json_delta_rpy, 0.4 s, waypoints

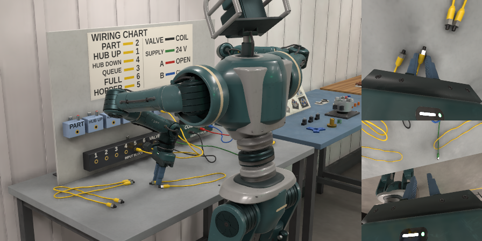R 299 -306 277, -26 0 -96, 1 -100 0, 28. L 391 56 14, 10 25 -96, 92 -39 0, 19. Base. Camera -870 1281 723, 66 -71 -26, -73 -68 -1

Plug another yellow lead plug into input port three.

{"right": {"position": {"x": 0.1, "y": -0.1, "z": 0.0}}, "left": {"position": {"x": -2.0, "y": -3.0, "z": 4.5}, "rotation": {"roll": -0.6, "pitch": 0.5, "yaw": -1.4}, "grip": 0.00}, "base": {"forward": -0.1, "left": 0.0, "turn_left": 0.0}}
